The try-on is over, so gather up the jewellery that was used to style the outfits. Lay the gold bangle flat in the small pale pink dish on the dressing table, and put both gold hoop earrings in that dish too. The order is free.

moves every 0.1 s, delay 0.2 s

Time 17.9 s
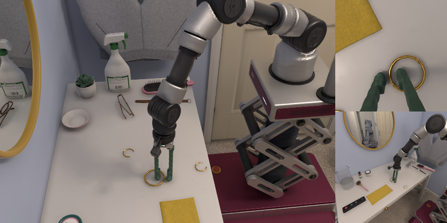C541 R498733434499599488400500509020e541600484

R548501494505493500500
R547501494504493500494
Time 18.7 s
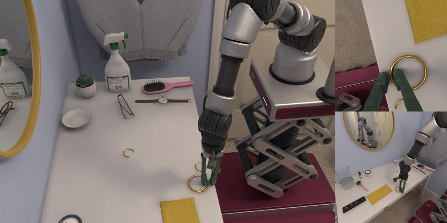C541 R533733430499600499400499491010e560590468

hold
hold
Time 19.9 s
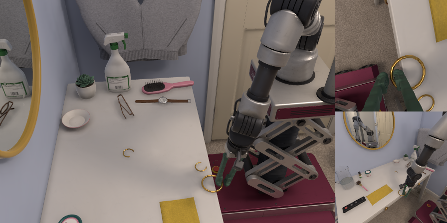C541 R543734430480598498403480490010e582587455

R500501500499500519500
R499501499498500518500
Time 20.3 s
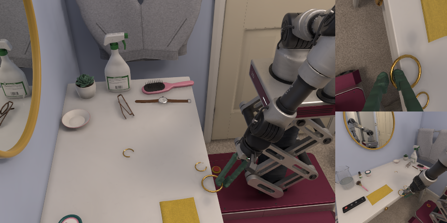C541 R542735430456590495411456490010e612595440

hold
R501499500500500500490
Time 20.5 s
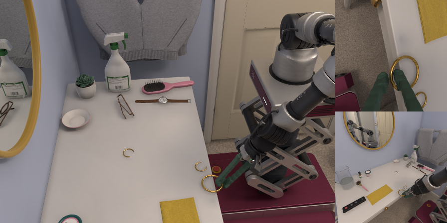C541 R542735429450587495414450490010e623601437

hold
hold
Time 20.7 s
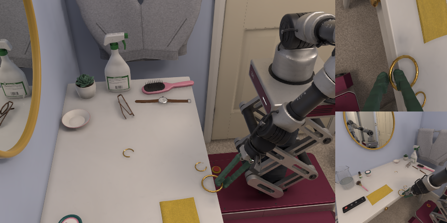C541 R542735430450587495414450491010e624602437

R501500501
hold
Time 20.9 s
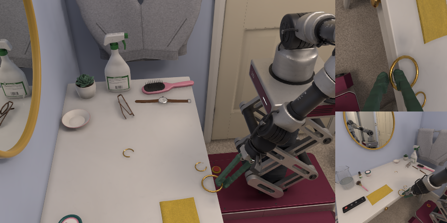C541 R542734429450587495414450491010e624602437

hold
hold
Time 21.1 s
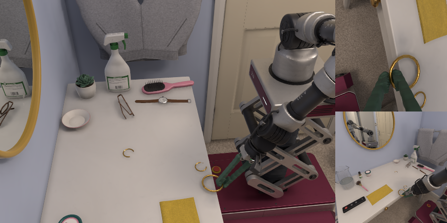C541 R542735430450587495414450491003e624602437

hold
R501488500499502500500
R499476502498504500500
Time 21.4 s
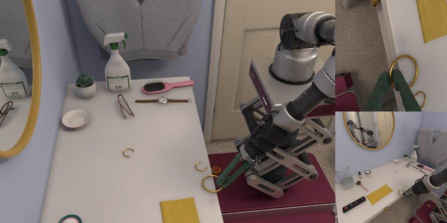C541 R542735430450587495414450491002e624602437

R491464507498505499500
R481460512497506499500
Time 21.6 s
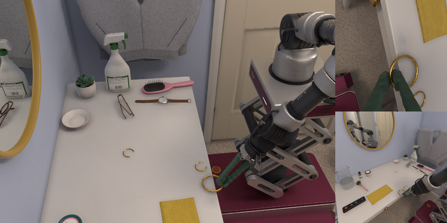C541 R542733429450587495414450492002e624600438

R469467518497506499500
R461481523498505499500
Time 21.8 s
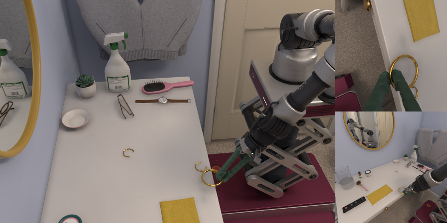C541 R540726431451587495413450496002e622593442

R456491525498505499500
R455497526497506499500
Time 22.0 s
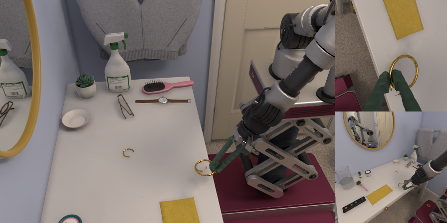C541 R533718434451587495413451501002e615586447

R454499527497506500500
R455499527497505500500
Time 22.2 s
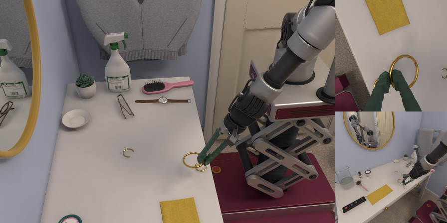C541 R524716439452588496412452505002e605583450

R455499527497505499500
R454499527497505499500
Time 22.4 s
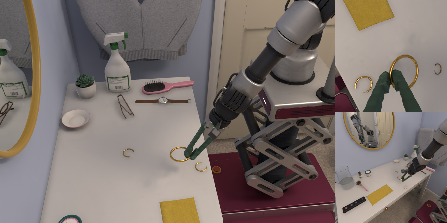C541 R513716445452588496412453510002e594582453

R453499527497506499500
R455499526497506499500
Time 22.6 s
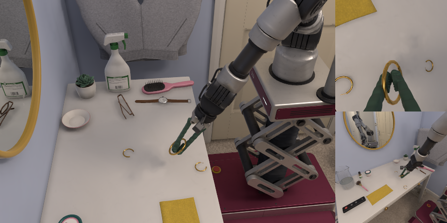C541 R503716451453588496412454515000e583582458

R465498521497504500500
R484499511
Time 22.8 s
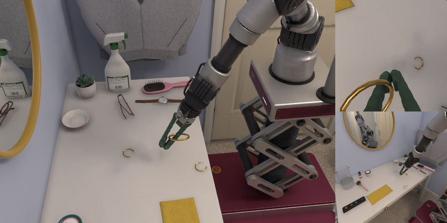C541 R492716457454589496413455520000e573582465

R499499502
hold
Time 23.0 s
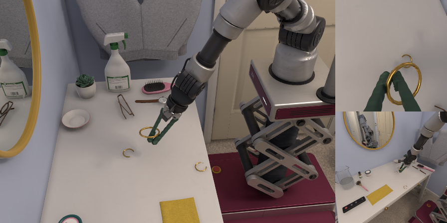C541 R483716461454589496413456524000e565582472

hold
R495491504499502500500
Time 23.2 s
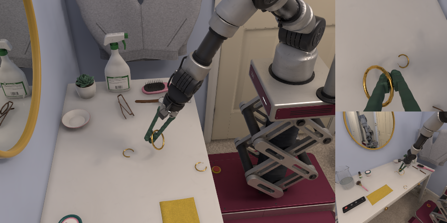C541 R482716462454589495413456524000e564582473

R488483509498503500500
R474483517498504499500
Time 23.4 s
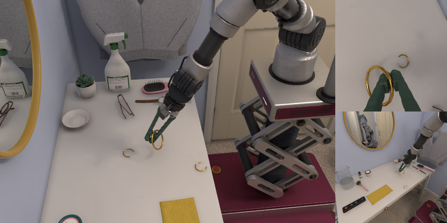C541 R482716462454589495413456524000e564582472

R461489524498504499500
R454495528497505499500
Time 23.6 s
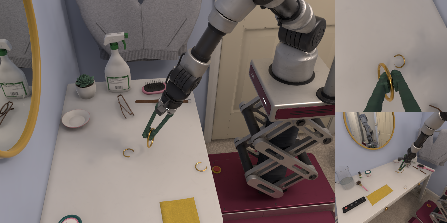C541 R480712464454589495414457527000e563580477

R454498529497505499500
R454498529497505499500
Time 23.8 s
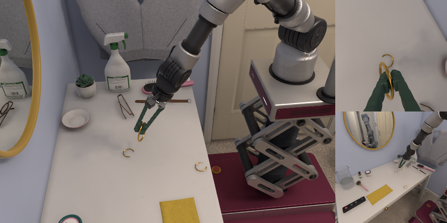C541 R471710468454589496415458530000e556579485

R455499529497504500500
R455499529497504500500
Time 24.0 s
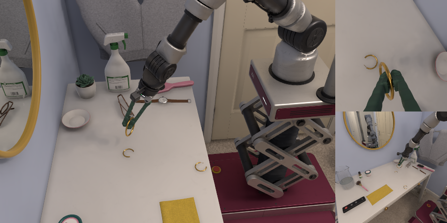C541 R460710475455589496415459535000e549582494

R454499529497505500500
R453499529497505500500
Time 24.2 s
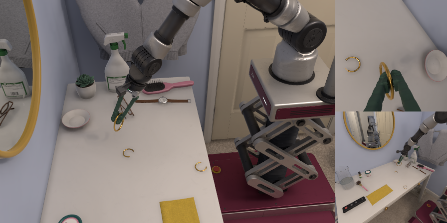C541 R450710481456590495416461538000e542586503

R454500529497505500500
R454499529498505500500
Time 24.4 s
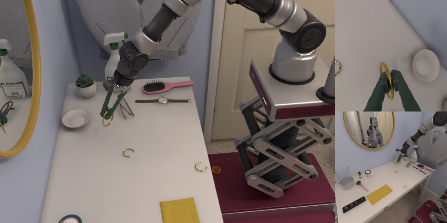C541 R440709487457590495417463542000e536591510

R457500527498505500500
R465503522498504500500
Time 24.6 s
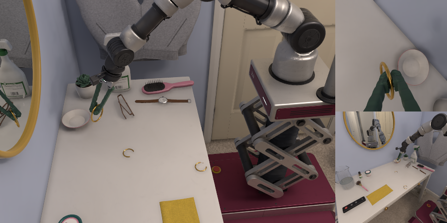C541 R429710493458590495419464546000e531599517

R474506517498503501500
R479506515498503501500
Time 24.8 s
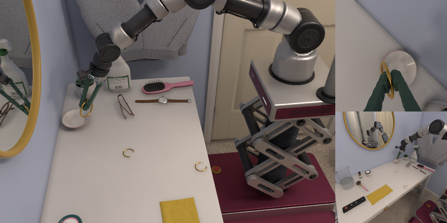C541 R418710499458591495420466550000e526608521

R487509511499503500500
R496513507499504500500
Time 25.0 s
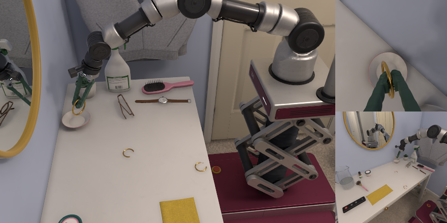C541 R412711503459591495421467552000e523616523

R503509502
hold
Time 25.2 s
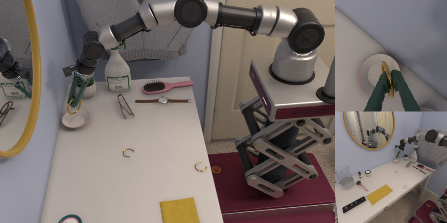C541 R407713505459591495422468554000e520625523

hold
hold
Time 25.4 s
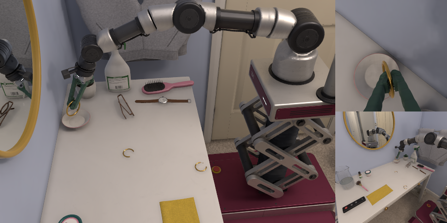C541 R406716506459591495424469556000e520628523

hold
hold
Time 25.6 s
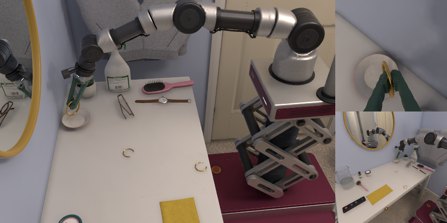C541 R406716506459591495424468556000e520628523

hold
R509500499
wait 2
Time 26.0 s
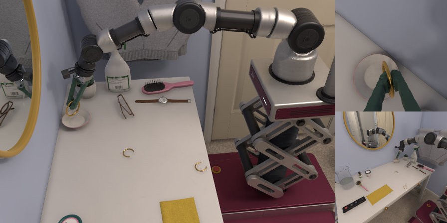C541 R406716506459591495424468556000e520628523

hold
hold
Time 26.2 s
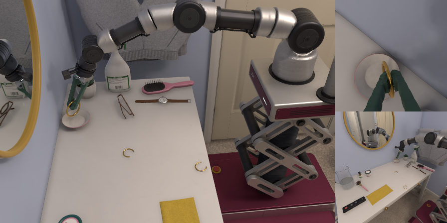C541 R406716506458591495424468556000e520628523

R503499503499500502500
R500500506499500504500
R498503507499500505500
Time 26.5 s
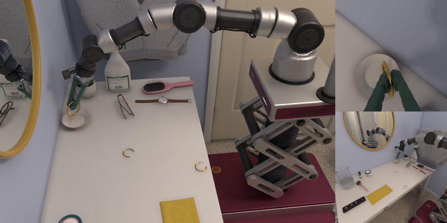C541 R406716506459591495424468556000e520628523

R497504507500500506500
R499506504500500506500
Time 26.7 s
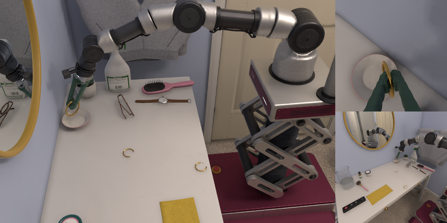C541 R405717507457590495425467557000e520628524

R503505501500500505510
R507503498500500503506
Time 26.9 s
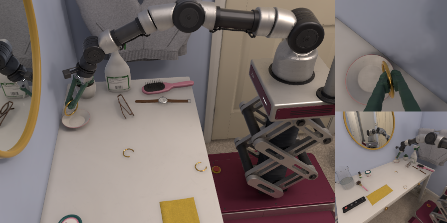C541 R403718509453588494426464557000e519628525

R510501495
R514503491
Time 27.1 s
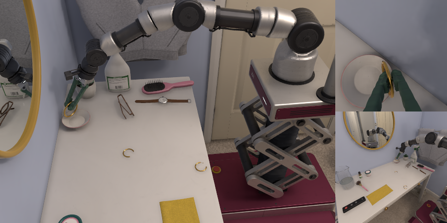C541 R403720509450586494427462557011e520627526

R517505489
R520506488
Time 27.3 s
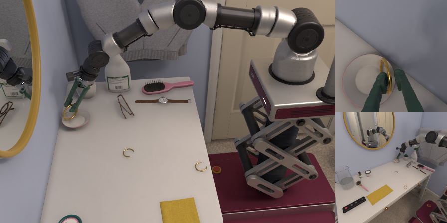C541 R404720508449586494428461557012e520625525

R521506488
R519506488500500500503
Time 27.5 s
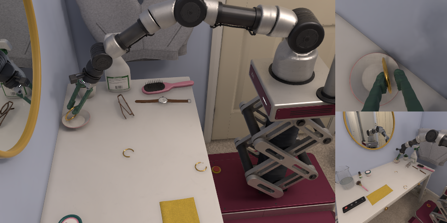C541 R407722506449586494428461557012e521622524

R517505489
R514504492
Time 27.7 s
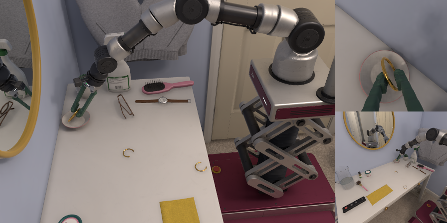C541 R411723504449586494428461557012e522618522

R511502493
R506501496
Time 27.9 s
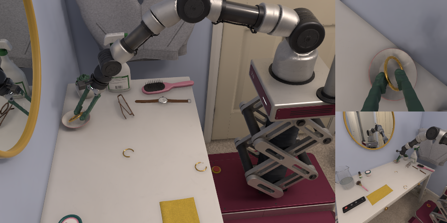C541 R414725501449586494428461557015e523616520

hold
hold
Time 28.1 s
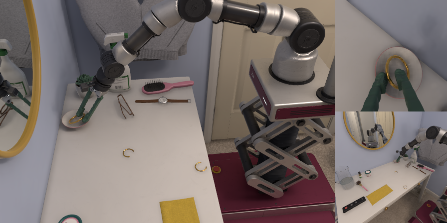C541 R416726500449586494428461557015e523615519

R503499500
hold
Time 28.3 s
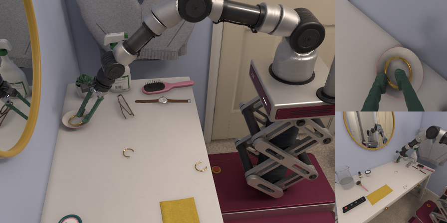C541 R416726500449586494428461557015e523615518

hold
hold
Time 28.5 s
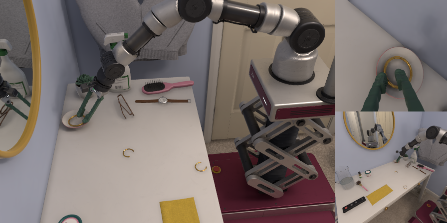C541 R416726500449586494428461557015e523615519

R507490497499500499506
R514481493499500498513
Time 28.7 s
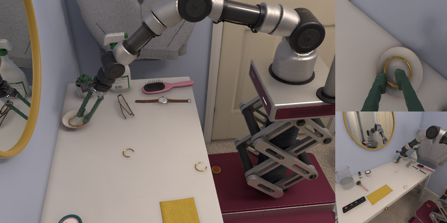C541 R416726500449586494428461557015e523615519

R529480486499500497500
R543486479498500496506
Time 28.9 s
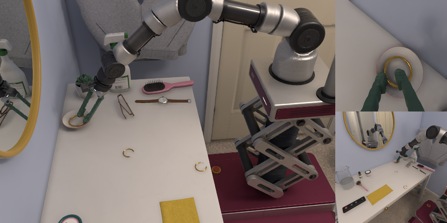C541 R417725499450586494427462557020e524613519

R550492475498500495500
R551497475498500495500
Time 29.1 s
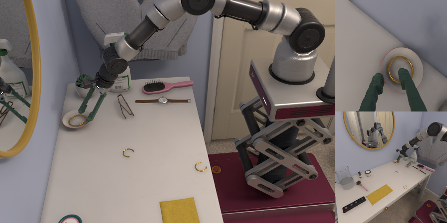C541 R423720497452587493427464558028e526607518

R551500474498500495500
R551500474498500495500
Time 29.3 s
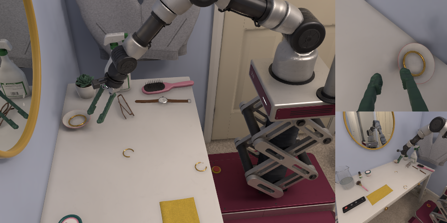C541 R433718492454589492426467559034e530599515

R551499474498500495500
R551500474499500495500
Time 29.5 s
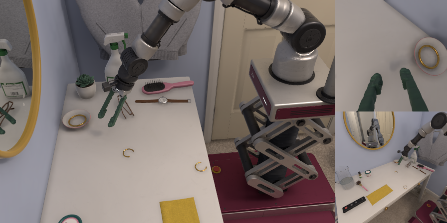C541 R444718487457590490425471559034e534593511

R551500475499500495500
R551500475498500495500
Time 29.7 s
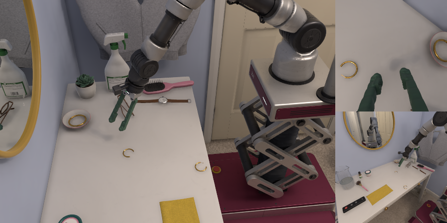C541 R455718481460591489424474560034e538589507

R551500476498500495500
R550500476498500495500
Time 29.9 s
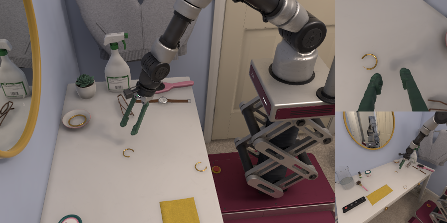C541 R466718476463592488423477560034e543585503

R551500475498500495500
R551500475498500495500
